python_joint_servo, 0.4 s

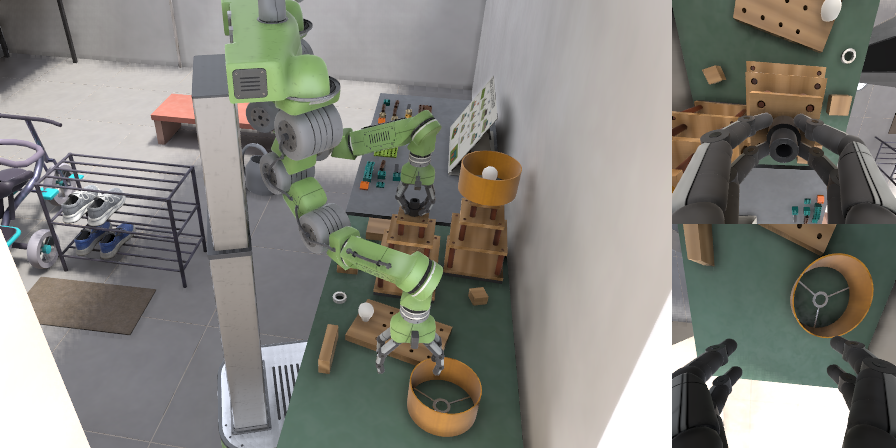R joints 62 -32 79 62 127 139 77, 251 -514 228, 0 0 -100, 98 -21 0, 104, tips 18 -60 147, 18 60 147, -18 60 146, -18 -60 147. L joints -32 -24 81 58 116 153 128, 408 -5 277, 0 0 -100, -95 32 0, 23, tips 18 18 147, 18 -21 146, -18 -19 147, -18 19 147. Torso joints 784. Base. Camera -65 -1324 1228, 15 79 -59, 98 -18 1
right.servo_j([1.079, -0.563, 1.373, 1.082, 2.218, 2.423, 1.344])
right.gripper.move(0.104)
right.move_thumb(0.018, -0.060, 0.147)
right.move_index(0.018, 0.060, 0.147)
right.move_middle(-0.018, 0.060, 0.146)
right.move_ring(-0.018, -0.060, 0.147)
left.servo_j([-0.551, -0.418, 1.406, 1.012, 2.024, 2.667, 2.242])
left.gripper.move(0.023)
left.move_thumb(0.018, 0.018, 0.147)
left.move_index(0.018, -0.021, 0.146)
left.move_middle(-0.018, -0.019, 0.147)
left.move_ring(-0.018, 0.019, 0.147)
torso.move(0.784)
base.move(0.000, 0.000, 0.000)

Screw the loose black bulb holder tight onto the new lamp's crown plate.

right.gripper.move(0.105)
right.move_thumb(0.018, -0.061, 0.146)
right.move_middle(-0.018, 0.060, 0.147)
left.servo_j([-0.550, -0.416, 1.404, 1.012, 2.025, 2.666, 2.243])
left.gripper.move(0.017)
left.move_thumb(0.018, 0.015, 0.146)
left.move_index(0.018, -0.018, 0.146)
left.move_middle(-0.018, -0.017, 0.146)
left.move_ring(-0.018, 0.016, 0.146)
